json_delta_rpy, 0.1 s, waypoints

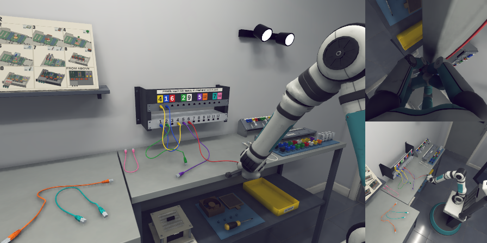R 579 -167 853, 57 -55 -61, 15 -65 74, 13, tips 0 4 134, -14 5 115, 8 17 141, -6 19 141, 21 8 90. Base. Camera -11 447 1308, 87 -40 -27, -41 -91 2

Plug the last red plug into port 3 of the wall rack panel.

{"arm": {"position": {"x": 0.3, "y": -1.0, "z": -3.4}, "rotation": {"roll": 0.2, "pitch": 0.4, "yaw": -0.1}, "grip": 0.00, "thumb": {"thumb_x": 0.0, "thumb_y": 20.8, "thumb_z": -23.4}, "index": {"index_x": -4.6, "index_y": 1.1, "index_z": -7.0}, "middle": {"middle_x": -3.4, "middle_y": -15.8, "middle_z": -7.7}, "ring": {"ring_x": 3.7, "ring_y": -17.8, "ring_z": -9.1}, "little": {"little_x": -1.0, "little_y": -1.3, "little_z": 4.7}}}
